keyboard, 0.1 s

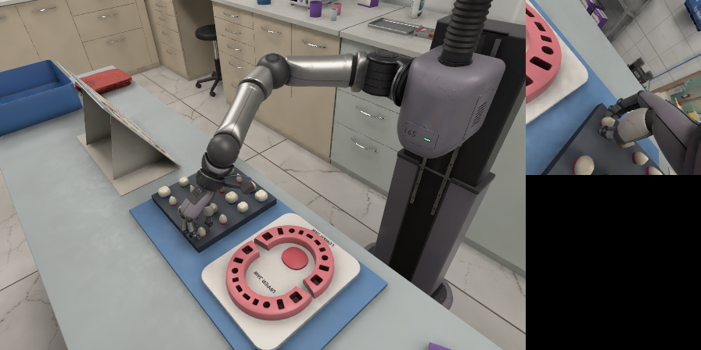R -173 601 529, 0 100 0, -77 0 -64, 14, tips 13 25 105, 20 51 106, 5 53 106, -8 34 55. Base. Camera 645, -3 64 77, 100 5 0

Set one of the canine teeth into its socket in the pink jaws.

> r7 s1 x14 middle 0 1 0
